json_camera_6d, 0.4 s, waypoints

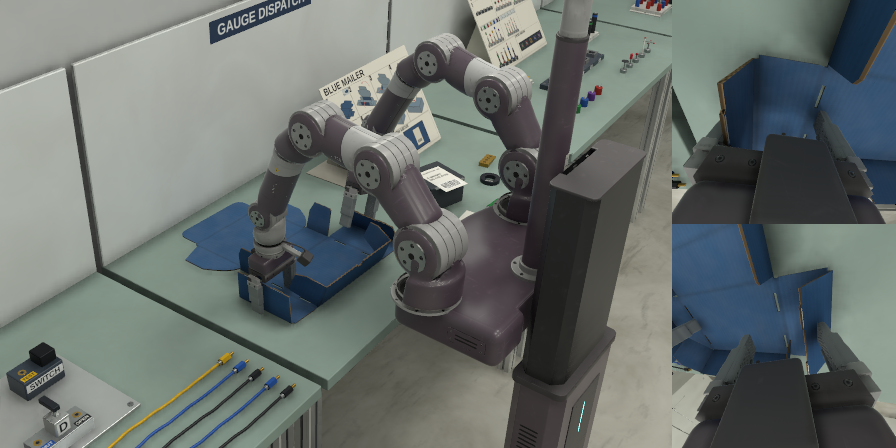R 53 -13 2114, -20 93 30, 59 -13 80, 90. L -137 158 1938, 2 83 56, 63 -45 64, 94. Base. Camera 1174, 2 -85 -53
{"right": {"position": [0.053, -0.013, 2.114], "rotation": [-0.784, -0.332, 0.524, 0.588, -0.130, 0.798], "gripper": 0.090}, "left": {"position": [-0.137, 0.158, 1.938], "rotation": [-0.776, -0.343, 0.529, 0.631, -0.445, 0.636], "gripper": 0.094}, "base": [0.000, 0.000, 0.000]}

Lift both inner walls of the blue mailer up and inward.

{"right": {"position": [0.067, 0.007, 2.150], "rotation": [-0.783, -0.329, 0.529, 0.616, -0.289, 0.733], "gripper": 0.094}, "left": {"position": [-0.147, 0.148, 1.926], "rotation": [-0.776, -0.342, 0.530, 0.629, -0.490, 0.604], "gripper": 0.094}, "base": [0.000, 0.000, 0.000]}
